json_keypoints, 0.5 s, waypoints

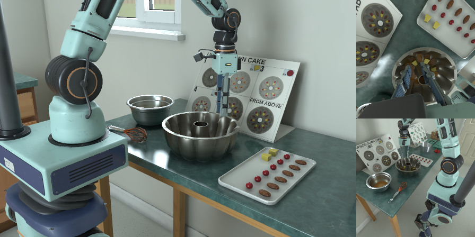R 486 -123 139, 0 -1 -100, -66 -75 0, 32. Base. Camera -386 -697 473, 71 62 -34, 66 -75 0
{"arm": {"points": [485.4, -122.5, 259.2, 503.1, -103.6, 139.2, 468.7, -143.1, 139.3]}, "base": [0.0, 0.0, 0.000]}

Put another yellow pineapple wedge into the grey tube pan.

{"arm": {"points": [494.9, -275.7, 237.6, 519.6, -266.9, 117.6, 470.4, -285.0, 117.7]}, "base": [0.1, -0.2, 0.000]}
